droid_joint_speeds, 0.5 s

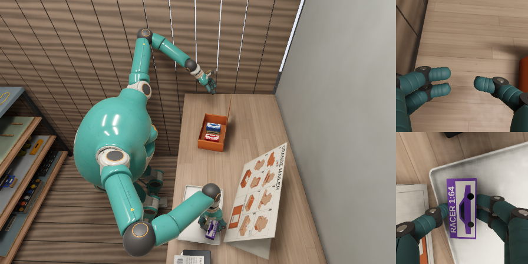R joints 100 87 -88 114 -98 79 68, 464 -368 32, 6 -22 -97, -95 27 -12, 34, tips 0 -25 145, 12 26 146, -12 26 147. L joints 50 126 -49 124 -98 24 -48, 479 459 132, 64 -1 -77, 1 -100 1, 28, tips 0 23 130, 12 -22 130, -12 -22 130. Torso joints 419. Base. Camera 421 -687 1030, -3 66 -75, 100 4 -1

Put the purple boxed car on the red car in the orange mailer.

[0.29, -0.02, 0.13, 0.14, 0.22, 0.28, -0.11, 0.85, 0.000, 0.000, 0.000, 0.000, 0.000, 0.000, 0.000, 0.000, 0.000, -0.01, -0.02, 0.00, -0.01, -0.01, 0.00, 0.01, 0.78, 0.000, 0.000, 0.000, 0.000, 0.000, 0.000, 0.000, 0.000, 0.000, 0.002, 0.000, 0.000, 0.000]
